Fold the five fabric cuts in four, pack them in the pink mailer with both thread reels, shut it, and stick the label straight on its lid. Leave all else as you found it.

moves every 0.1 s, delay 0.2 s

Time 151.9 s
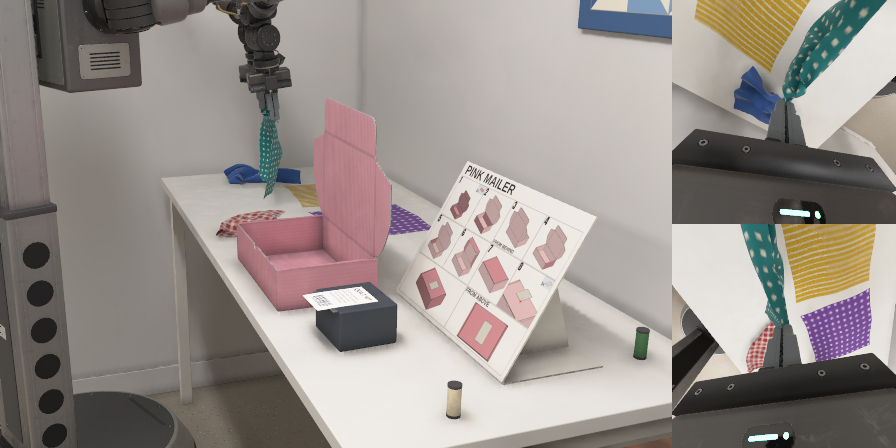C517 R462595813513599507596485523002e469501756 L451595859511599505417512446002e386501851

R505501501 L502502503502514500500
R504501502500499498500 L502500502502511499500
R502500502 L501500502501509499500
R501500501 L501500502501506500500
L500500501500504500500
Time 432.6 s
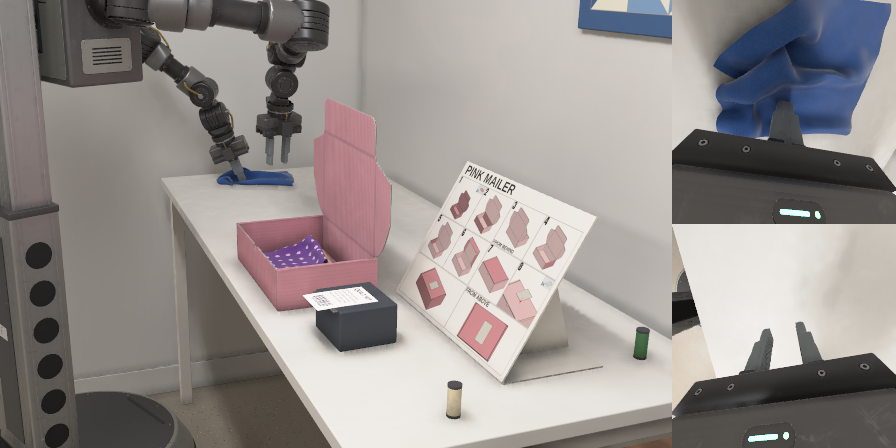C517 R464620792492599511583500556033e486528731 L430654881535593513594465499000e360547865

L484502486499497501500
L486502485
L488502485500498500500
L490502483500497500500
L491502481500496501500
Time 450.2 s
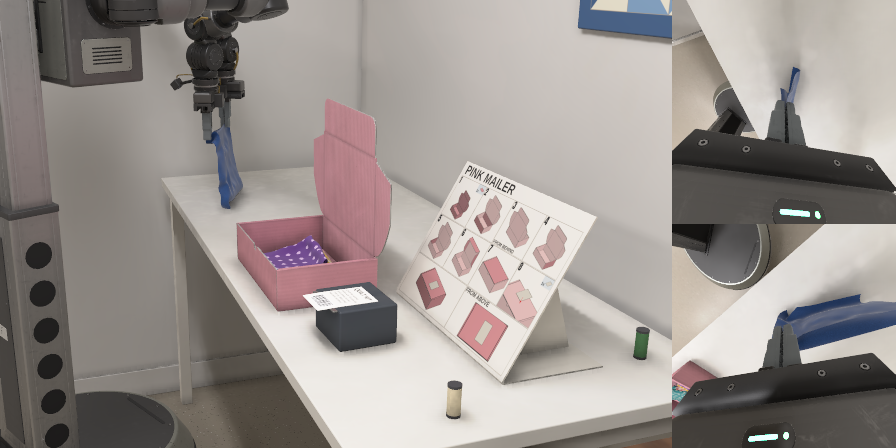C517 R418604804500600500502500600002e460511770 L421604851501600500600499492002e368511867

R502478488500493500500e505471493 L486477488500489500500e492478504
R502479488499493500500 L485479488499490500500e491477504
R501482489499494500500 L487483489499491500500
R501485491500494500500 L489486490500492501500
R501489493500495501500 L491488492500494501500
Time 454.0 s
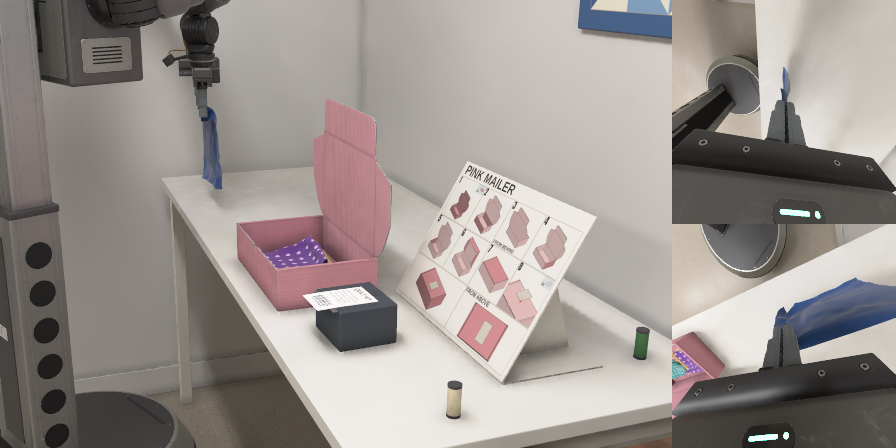C517 R416590794500600500481500598002e463495766 L406590841500600500598500519002e360495871

R490500493500496500500 L484501492500496500500
R489501492500496500500 L483501492500496500500
R488501493500496500500 L482501491500496500500
R487502492500496500500 L480501491500496500500
R487502492500496500500 L480502491500495500500
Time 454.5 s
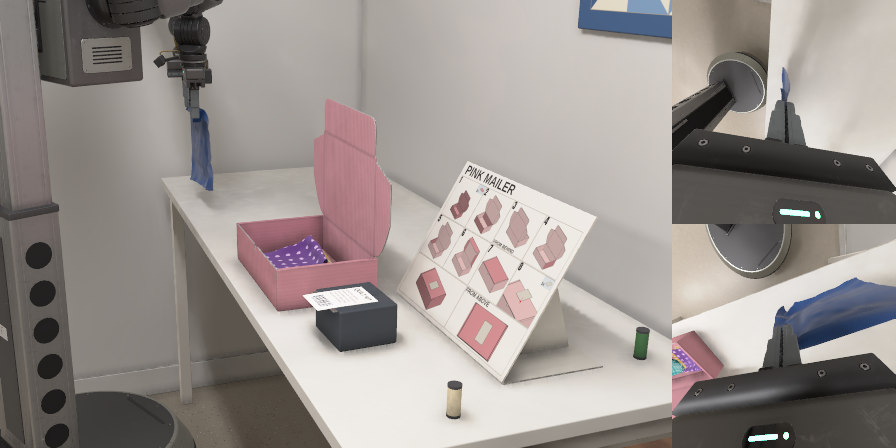C517 R410590791500600500474500597002e460496768 L397590836500600500596500526002e356496873

R487502492500495500500 L480502491500495501500e495500503
R487503492500495500500 L481503490500496501500e497500502
R487504492500496500500 L482503490500496500500e497500502
R488504493500497500500 L483504491500496500500
R488504494500497500500 L484505493500497500500
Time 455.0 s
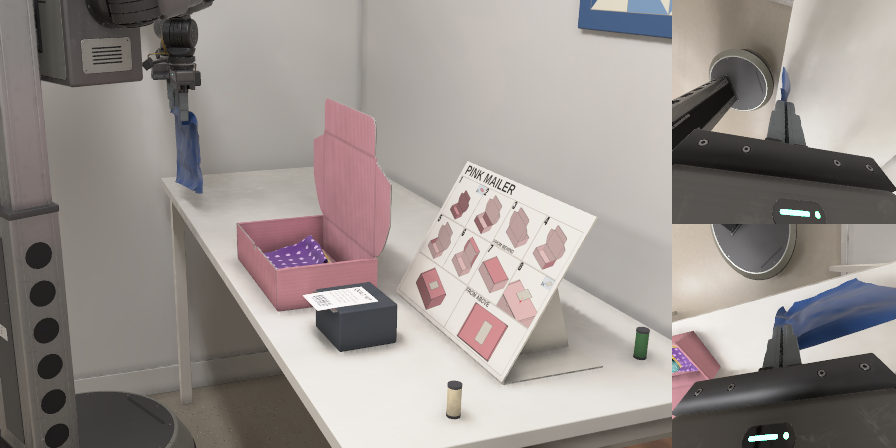C517 R404592788500600500467500595002e457497771 L388592832500600500594500533002e354496875

R490505496 L487505495500498500500
R491505496500498500500 L489506496
R493508497 L491508496500499501500
R494511497 L494511497
R495516498 L495515498
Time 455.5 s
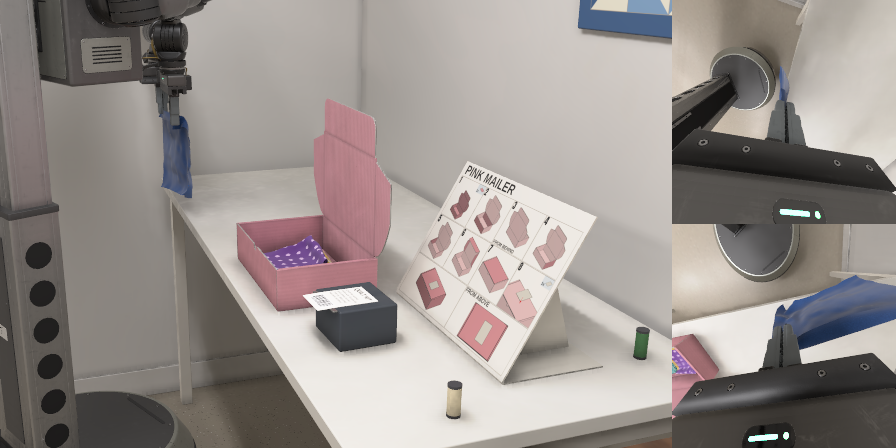C517 R399594785500600500464500593002e453500775 L382594829500600500593500536002e353499876

R496520498e495515505 L495520498
R496524498 L495524499
R496524499 L496525499
R497523499 L498523499
R499521499 L499521499
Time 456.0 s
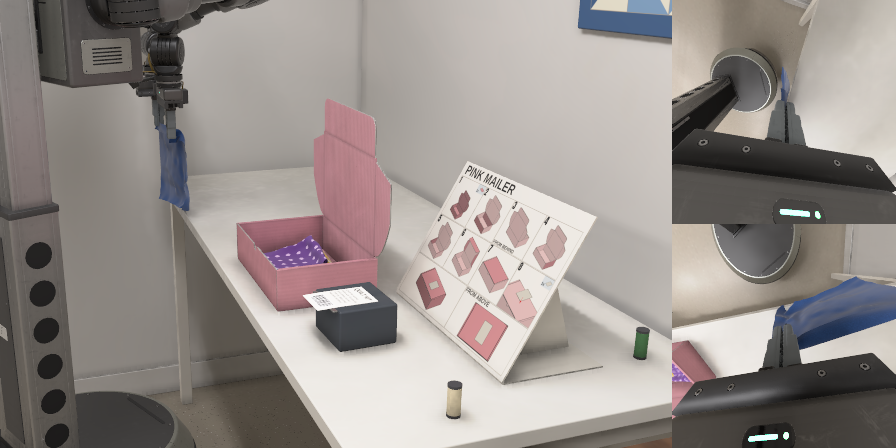C517 R397605785500600500464500593002e450508777 L380604829500600500593500536002e354508876

R501517500 L501517500
R504513501 L504513501
R509510503500501500500 L509510503e503505499
R513509504 L514509505500501500500e505503497
R517509505500501500500 L518509506
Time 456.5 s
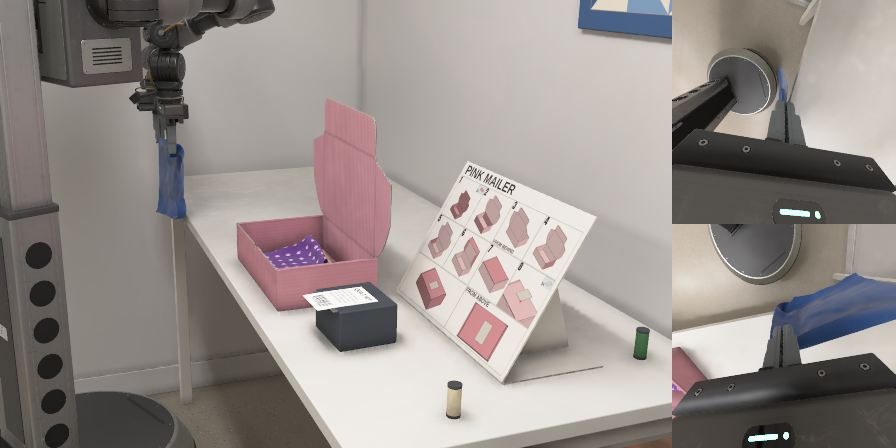C517 R398613785500600500464500593002e451516777 L382613829500600500593500536002e355515876

R520508506500501500500 L521509507500501499500
R522508507500501500500 L524508508500501499500
R522507508500502500500 L524507509
R521507507 L523507508500501500500
R520507507 L523507508501502500500
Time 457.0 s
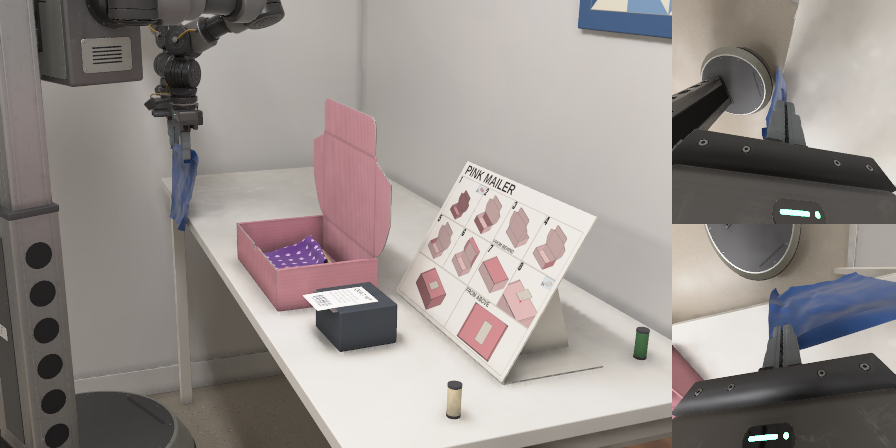C517 R408617788500600500466500594002e458518772 L392617833500600500594500534002e358518874

R519508506500501500500 L521507507
R518508506500502500500 L520507507500502500500
R517508505501503500500 L520508507
R516507505e506501494 L520508507500502499500
R516507505500502499500 L520508506500502499500
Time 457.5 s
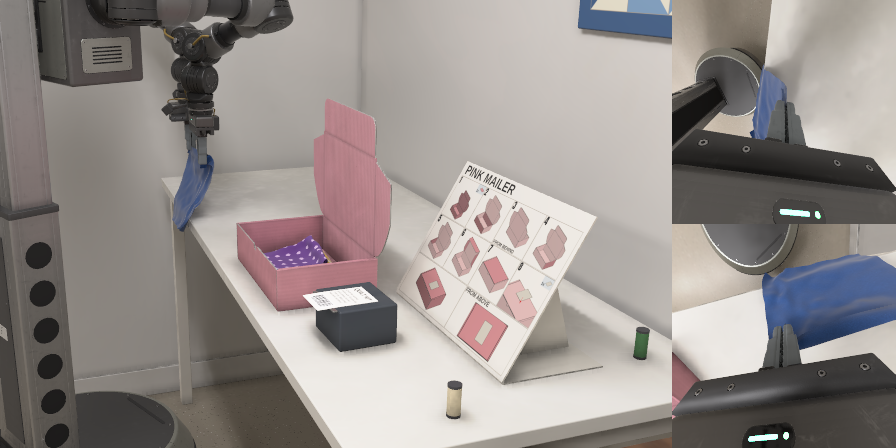C517 R418622792499600500469500595002e463520767 L403621837499600500595501531002e363520870

R517507505500503499500 L520507506500503500500
R516507505500503500500 L521507506501503500500
R516507505500503500500 L521507506501503500500e515501488
R517507505500504500500 L522506506500504499500
R516506504500504500500 L522505507500504499500
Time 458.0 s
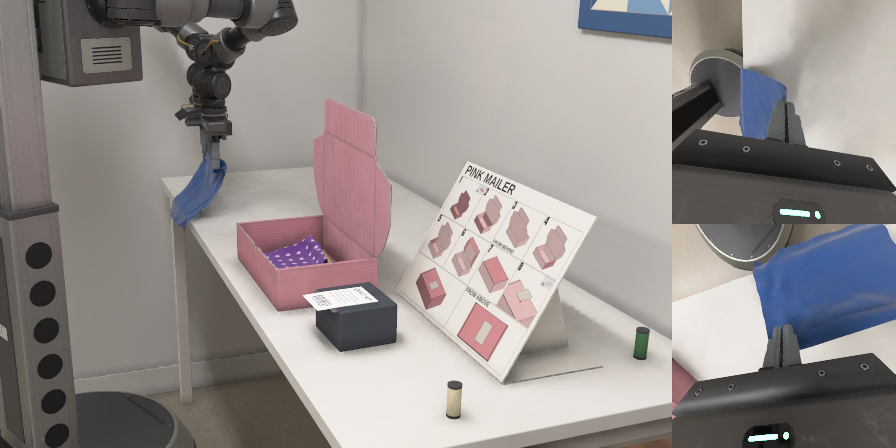C517 R425625794500600500473500596002e466521764 L413625839499600500596501527002e369522865

R515506504500505500500 L523505506500504500500
R515505504500505500500 L523505506500505500500
R515505503500506500500 L524505506500506500500
R515504503501507500500 L525505505501507499500
R514504502501508500500 L526504504501507499500
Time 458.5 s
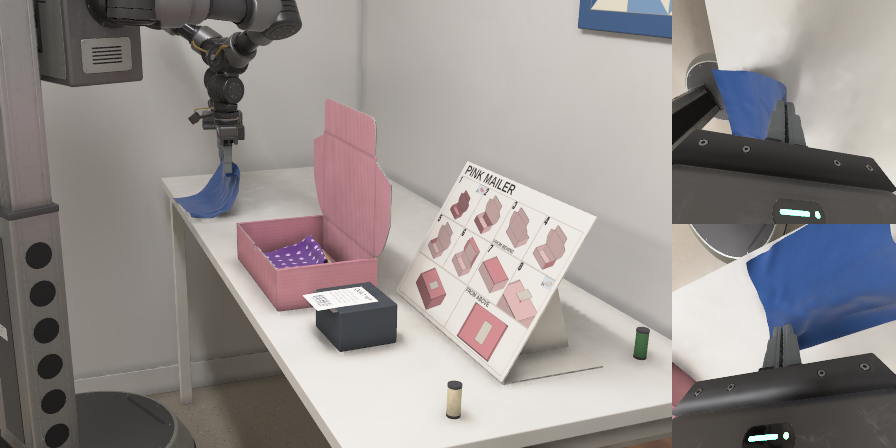C517 R433628796500600499481500598002e468523761 L424628843500600499598501519002e376524859

R513503502500508500500 L525503504501507500500
R512503502500508500500 L524503504500508500500
R511504502500507500500 L524504503500508500500
R510504501500507500500 L521503502500507500500
R509503500500506500500 L520503501501506500500
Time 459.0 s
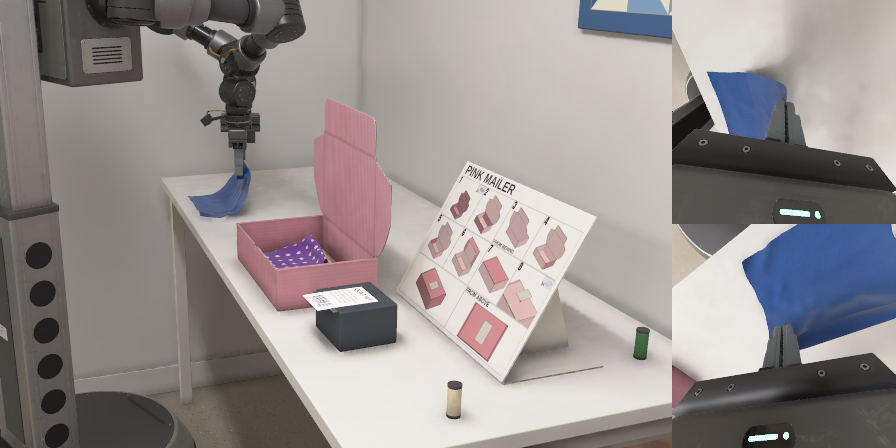C517 R440630797500600500495500600002e471525758 L438630845500600499600501504002e385527848

R509502500500506500500 L518503501501506499500
R508502500500505500500 L516503500501505499500
R507502499500505499500 L515502500500505500500
R506502499500505499500 L514502499500504500500
R506502498500504500500 L512502499500504500500
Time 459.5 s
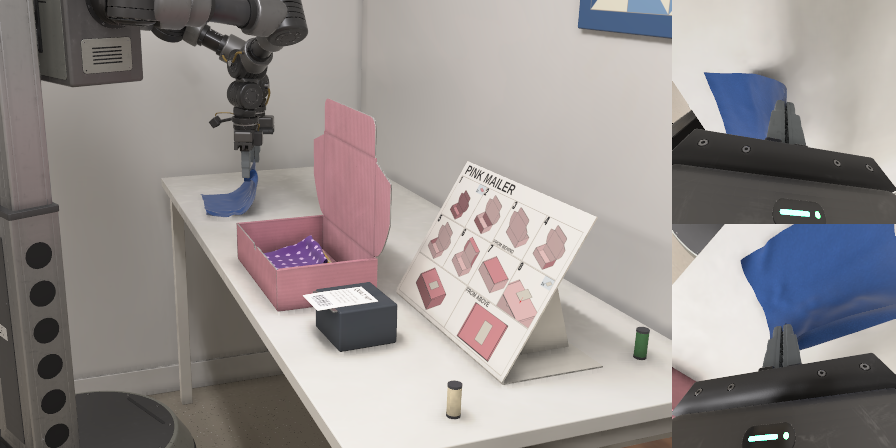C517 R444631797500600500505500600002e472526756 L446631845500600500600500495002e392531835

R506501499500504500500 L511502499501504499500e509516474
R504501499500503500500 L509502498e506515477
R504501499500503500500 L508501498501502500500e505509481
R503501499 L507500499500502500500
R502500499500502500500 L505500500500502500500
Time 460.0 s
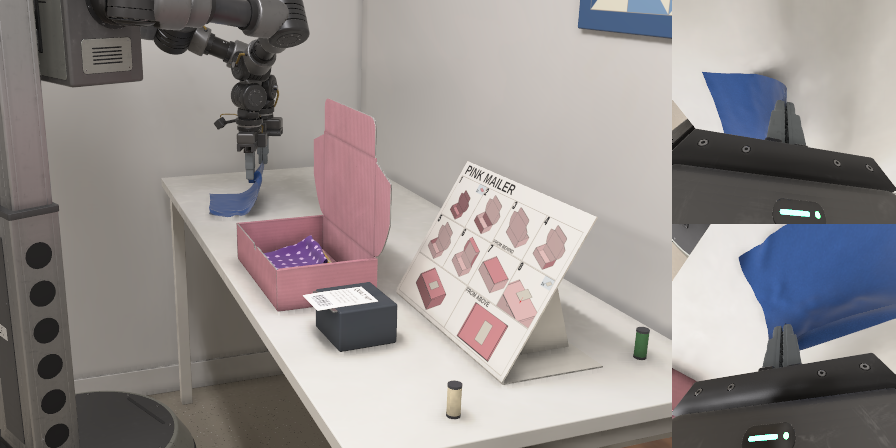C517 R447632797500600500511500599002e473527755 L451632844500600500599500490002e395538824

R501500499 L503501500
L502500499500501500500
L501500499
R500500500
hold
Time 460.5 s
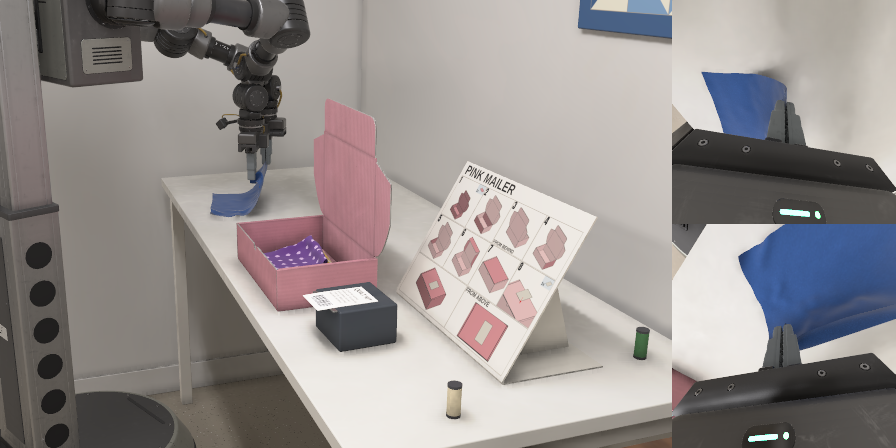C517 R447632797500600500512500599002e473527754 L453632843500600500599500488002e396539821

R500500500
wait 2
R499500500 L499500501
hold
R497500500 L497501501
R495501499 L494501500500499500500
R493501499499499499500 L491502500
R491502500 L490501501500499499500
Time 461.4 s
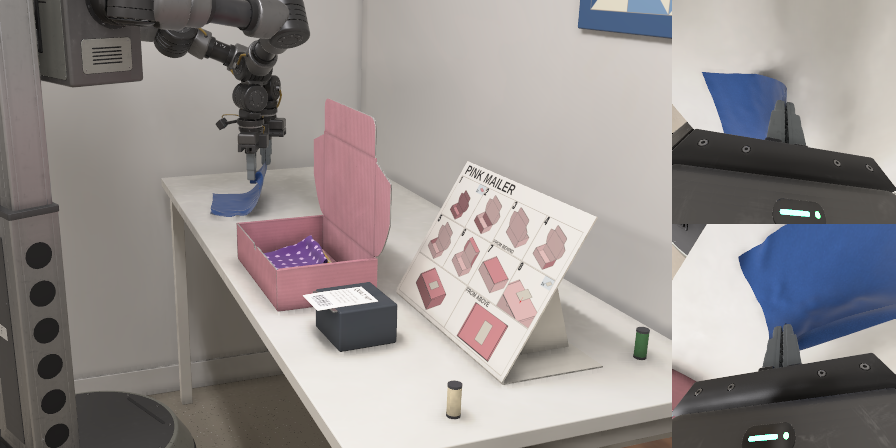C517 R446632797500600500512500599002e473527755 L452632844500600500599500488002e395538823

R490503500500498499500 L488502501500498499500
R488503500500498499500e495500506 L487502500500498499500
R488504499500497499500e494500507 L487504499500498499500
R487504499500498499500 L486504499500498498500
R487505499500498498500 L485505499499497498500
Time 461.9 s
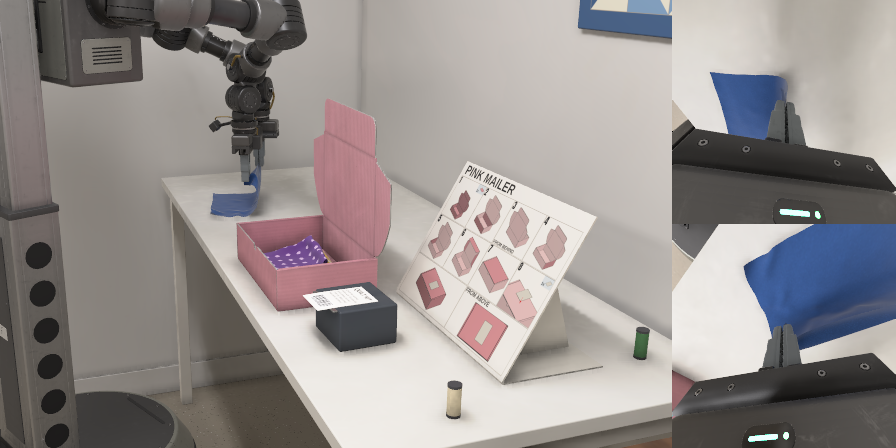C517 R441634797502600500508500600002e470528758 L446634844502600500600498492002e391534836

R488505500500497498500 L486504500499497498500
R488506500500497498500 L486505500499497499500
R488507499500497498500 L485507500500497498500
R488508499499497498500 L486508499500497498500
R489508499499497498500 L486508499500497498500
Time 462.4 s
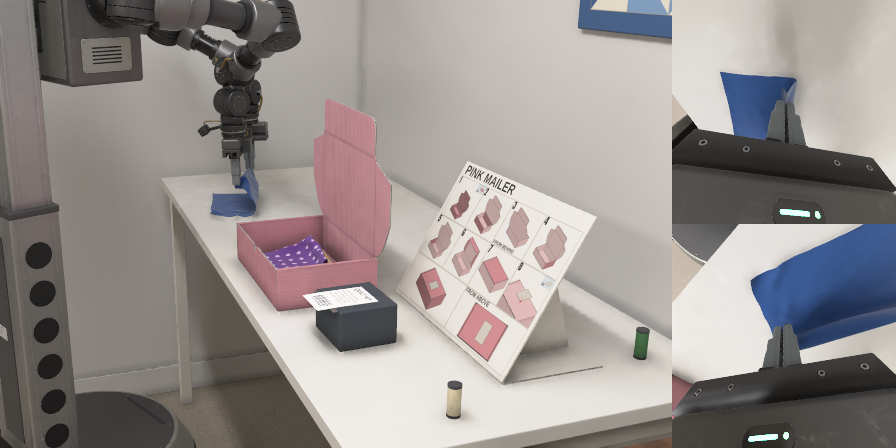C517 R435637796505600500503500600002e466531762 L439637843505600500600495497002e384534847

R489508499500497497500 L487509499499497498500
R490509499500497497500 L487509500499497497500
R490509499500497498500 L487510499499497497500
R490510499500497498500 L487510499500497497500
R490510500500497498500 L488510500500497498500
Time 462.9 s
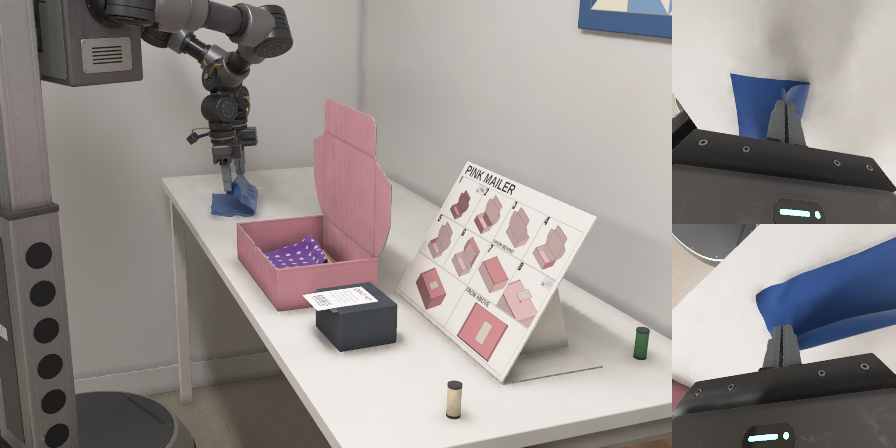C517 R430641796509600499499501600002e461535766 L433640843509600500600491502002e377536855

R490510500500497498500 L489509500500497498500
R491510499500497498500 L489511499499497498500
R491510499500497498500 L489511499500498498500
R492510500500498498500 L490511500500498498500
R492510500500498498500 L492509500500498498500
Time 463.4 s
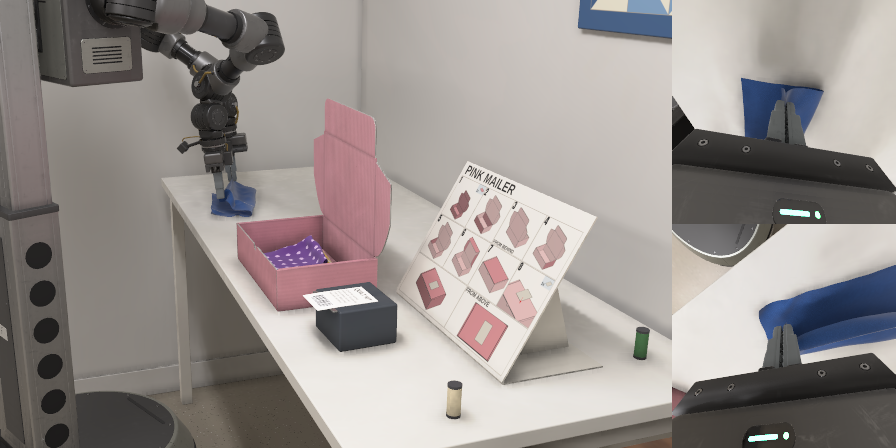C517 R425646796512599500493501600002e456539769 L427646843512599499599488507002e371540859

R493510499 L492509500
R495508499500499498500 L493508499500499499500
R496507500e495511499 L495507499500499499500
R496505500500499499500e497512497 L496505500500499499500
R498503500 L497504500
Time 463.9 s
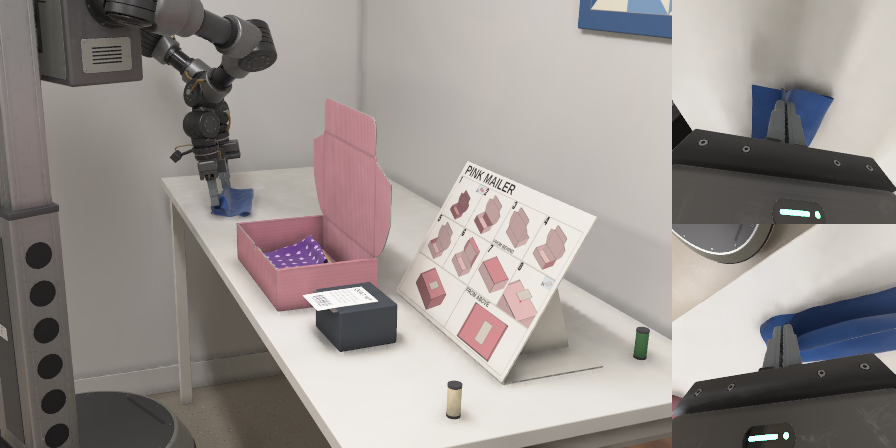C517 R422651796515599500491502600002e451544770 L423651843515599500598485510002e367544861

R499502500
hold
L500500500
hold
hold
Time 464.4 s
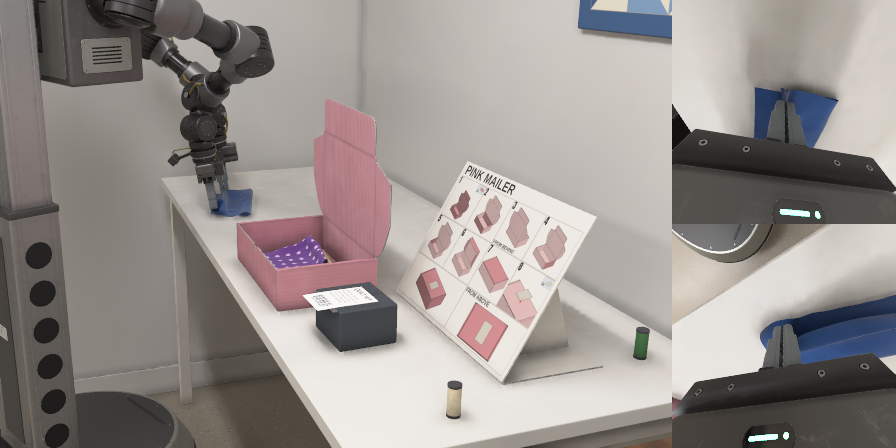C517 R421652796516599500490502600002e451546769 L422652843515599500598485510002e367544861

R499500500499500500531 L500500500500500500531
hold
hold
hold
hold
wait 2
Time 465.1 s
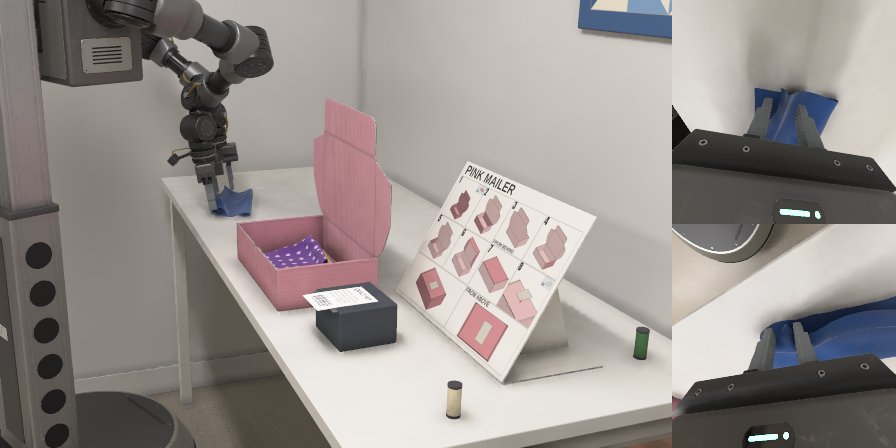C517 R421652796516599499490502599033e450546770 L422652843515599500598485510033e367544861

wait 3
R500498499 L499498500
R499495498 L498495500500499499500
R498490498500499500500 L498491500
R497486498 L497486500
R499483499501500501500 L497483500500499501500
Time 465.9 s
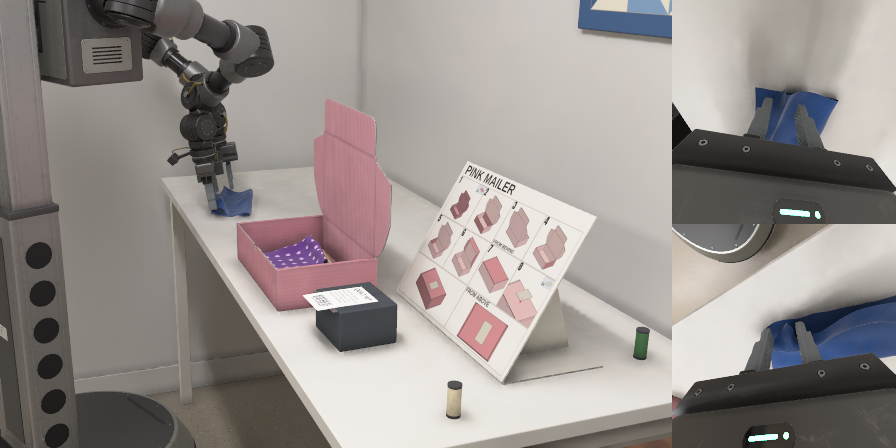C517 R421650795516599499490502599033e451545770 L421650843516599500598484511033e365543862

R502482500501502502500 L496481500500498503500
R507482500501504504500 L496482499500497504500e505485502
R512483501501505505500 L496483498500495505500e507485500
R513485502501505505500 L496486498500495505500
R511489502501504504500 L497489498500496505500
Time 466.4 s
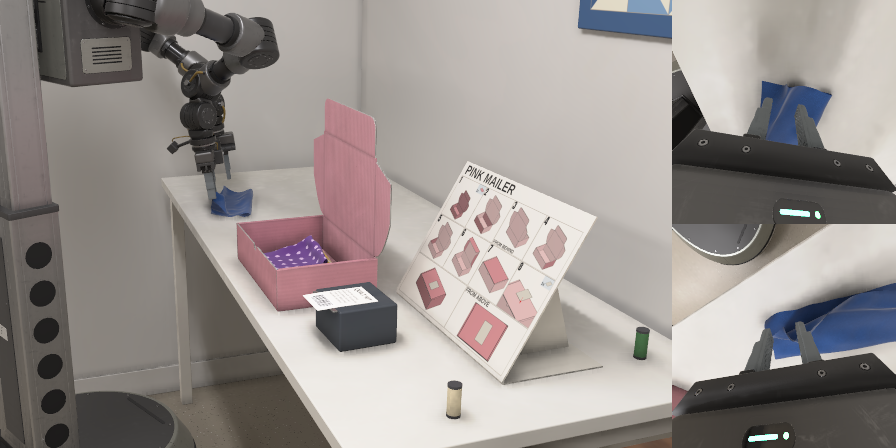C517 R423641795511599500494500600033e457539767 L420641843512599501598488515033e366537864

R507493502501503503500 L498493499500497503500
hold
hold
hold
R501500500499500500540 L499500499499499501540
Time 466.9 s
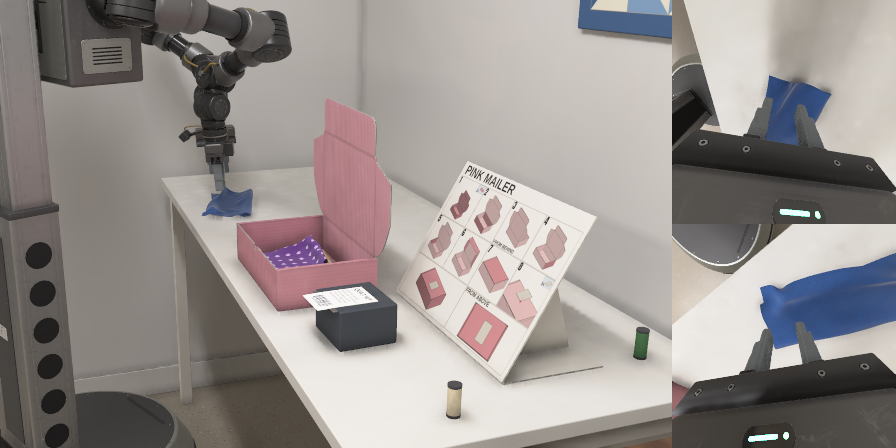C517 R426638796507600501498499600033e462536764 L419638842507600501598492520033e368535864

R503500500 L498500498499498501500
R506500502500500501500 L497500498499496501500
R508500503500501502500 L496500497499493501500
R511500504500501502500 L494499495499490501500
R514499505500501502500 L492499494498487501500
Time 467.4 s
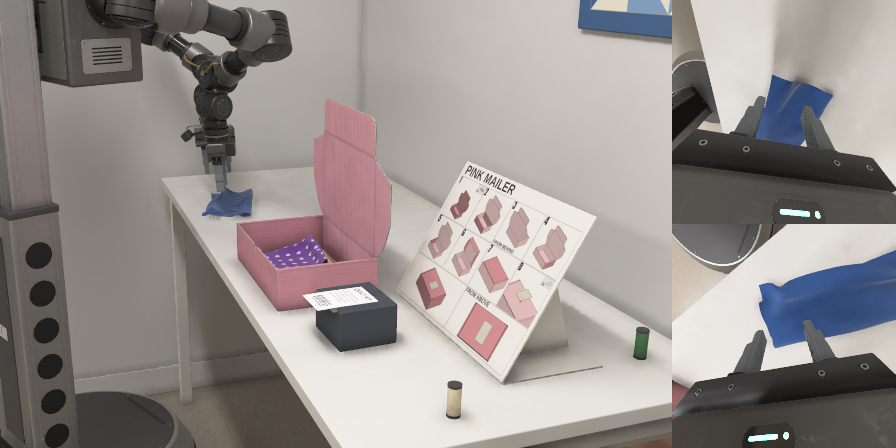C517 R428638797505600500499500600073e463536763 L418638841506600500596494527072e368535864

R516499507500501503500 L491499493498485501500
R517499509500502504500 L491499492497483501500
R517500510500502504500 L491500489497481501500
R517500509500502503500 L493500489497480501500
R514500510500502503500 L494500488498480501500
